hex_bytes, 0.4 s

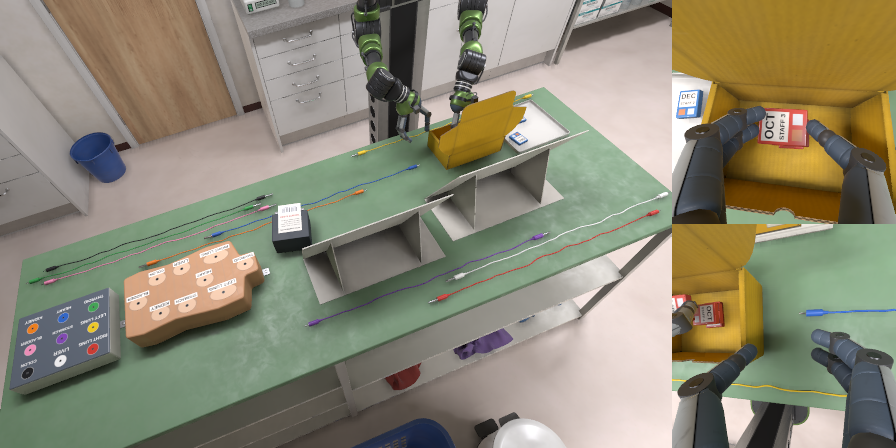R 203 964 1087, 30 91 -28, -90 16 -41, 60, tips 0 -39 146, 12 38 146, -12 38 147. L 400 987 1098, 31 79 -53, -92 12 -37, 48, tips 0 33 145, 12 -28 146, -12 -35 147. Base. Camera 1078, -8 81 59, 100 9 0

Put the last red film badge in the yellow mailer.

80280580380080080085F80080080080080080080080080077E8358D480377E7FEC178007D37F980081380080081E7FB800800800
